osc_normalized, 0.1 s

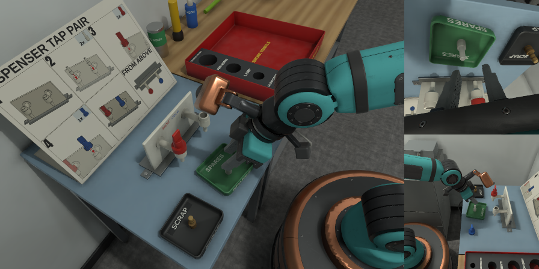R 451 143 86, 47 18 -86, -34 94 1, 34. Camera 307 434 577, 36 -51 -78, -87 -49 -8

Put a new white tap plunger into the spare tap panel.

[0.000, 0.000, 0.000, 0.000, 0.000, 0.000, 0.39]
